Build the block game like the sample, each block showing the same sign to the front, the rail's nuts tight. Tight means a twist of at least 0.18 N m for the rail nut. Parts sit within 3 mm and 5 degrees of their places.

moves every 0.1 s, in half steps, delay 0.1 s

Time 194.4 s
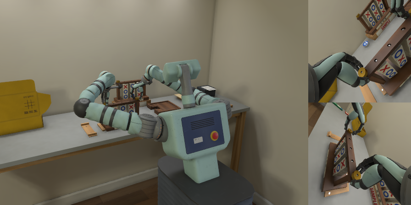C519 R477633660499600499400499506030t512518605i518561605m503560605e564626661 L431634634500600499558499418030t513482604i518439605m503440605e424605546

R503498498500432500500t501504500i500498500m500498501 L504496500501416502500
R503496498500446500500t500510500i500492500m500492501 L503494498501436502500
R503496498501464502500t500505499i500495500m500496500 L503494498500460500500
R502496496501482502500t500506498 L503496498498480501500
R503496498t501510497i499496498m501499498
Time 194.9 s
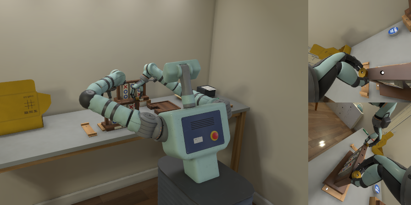C519 R478633660499600499410499457022t513522605i518556605m503556605e559626658 L431633634500600500593500464031t513482604i518439605m503439606e428599555

Rt501513497i499494498 L503498498500500500500
Rm500498499
Rm500497499 L503496498
Rt500511497
R502496499500498500500i500493498
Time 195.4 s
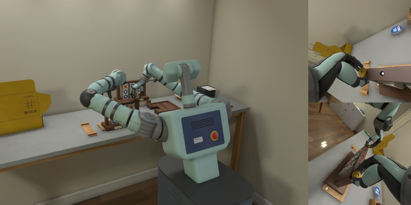C519 R478633660499600499410499457020t514524604i518556605m503557604e559626658 L431633634499600500594500465031t513482604i518439605m503439606e428599555

Rt499509498i500495499m500498500
Rt499510497i500494498
Rt499511497m500497500
Rm500497499
Lt500497500i500503500m500503500
Lt500491500i500509500m500509500
Lt500496500i500504500m500502500
Lt501487497i499508498m500504498
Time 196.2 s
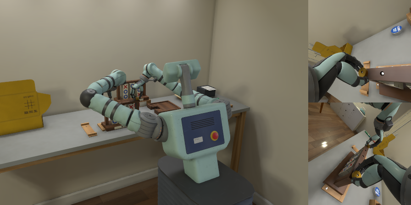C519 R478633660499600499410499456020t514524604i518556605m503556605e559626658 L431633634500600500594500465022t513478605i518443606m503444606e428599555

Lt502477492i499514495m501506497
Lt503470487i499520492m501509496
Rt498507498i500496500m500499500
L502496499t504471487i499521492m500509497
Rt499508498 L502496499500504500500
Ri499495498 L502496499500524500500t504477491i499517494m500507498
Rt499509497 L502496499500544500500t503479492i500515495m500506498
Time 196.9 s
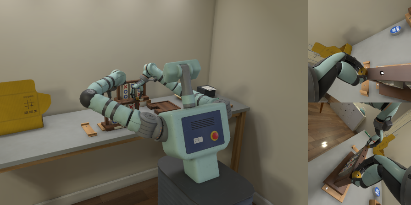C519 R478633660499600499410499456020t513524604i518556605m503557605e559626658 L431634634500600500591500458017t513475604i517444605m503447604e427600553

Rm501498499 L502496499500554500500
Rt499510497i500495499 L503496501500556500500t501478491i500517494m501505498
Rt499512497i500494499m500498499 L504496500500556500500t501475489i499519493m501506497e491516470
L504496500500556500500t501472488i499521492m501507497
L506496501500556500500t500471487i500522491
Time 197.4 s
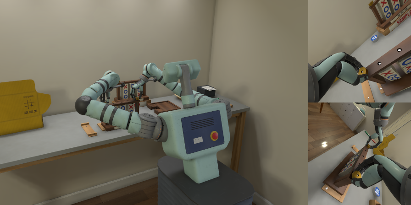C519 R478633660500600499410499456020t513523604i518555605m503556605e559626658 L431634634499600500557500418017t516475604i516444605m503448604e424605544

L506496501502552499500
L506496501502534499500t498471487
hold
L507496500
hold
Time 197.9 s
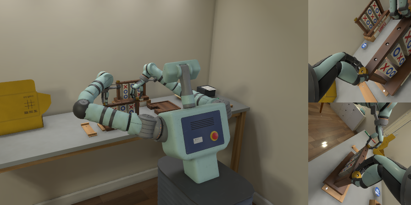C519 R478633660500600499410499456020t513523604i518555605m503556605e559626658 L431634634500600501535501406016t517475604i519444605m503448604e423607541

hold
L507496500497522499500t496471486
L507496500497542499500
L507496500500548500500
L509496499500544500500
L507496500500528500500t495472488m501507497
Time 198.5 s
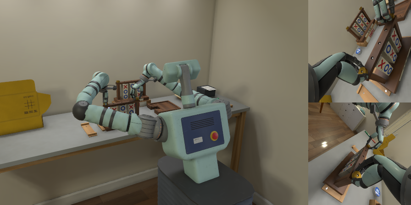C519 R478633660500600499410499456020t513523604i518555605m503556605e559626658 L431634634499600500504500400015t517474604i520444605m502448604e422609540

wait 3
Lt493473487m502508496
hold
hold
L507496500499518498500
L507496500499530498500t492473487
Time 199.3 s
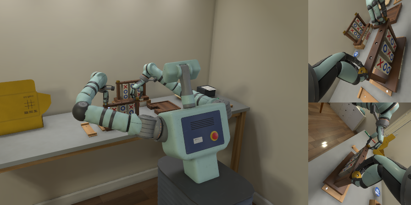C519 R478633660500600499410499456020t513523604i518555605m503556605e559626658 L431634634500600500495500400015t517474604i520444605m502448604e422610540

L507496500500522500500
hold
hold
Lt490473487m503509496
hold
hold
